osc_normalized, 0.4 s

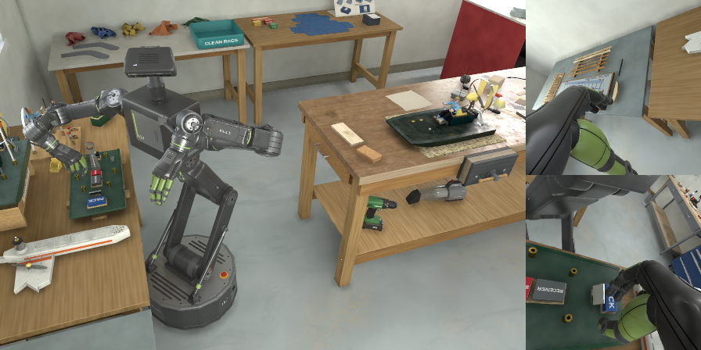R 327 -203 171, 0 0 -100, -49 87 0, 31, tips 15 23 125, 24 69 126, 6 69 125, -10 40 66, -22 39 60. L 342 381 387, 0 0 -100, -100 0 0, 96, tips 15 12 123, 21 -106 124, 4 -106 125, -13 -107 122, -28 -104 102. Base. Camera 971 1196 1231, -63 -46 -62, -59 81 1

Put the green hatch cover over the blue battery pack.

[-0.008, -0.310, 0.210, 0.002, -0.005, -0.331, 0.42, 0.000, 0.026, -0.001, 0.000, 0.002, -0.006, 0.000, -0.005, 0.000, -0.006, 0.001, -0.002, 0.000, 0.000, 0.000, -0.003, -0.003, 0.002, 0.000, 0.000, 0.000, -1.00, 0.000, 0.000, 0.000, 0.000, 0.000, 0.000, 0.000, 0.000, 0.000, 0.000, 0.000, 0.000, 0.000, 0.000, 0.000, 0.000, 0.000, 0.000]
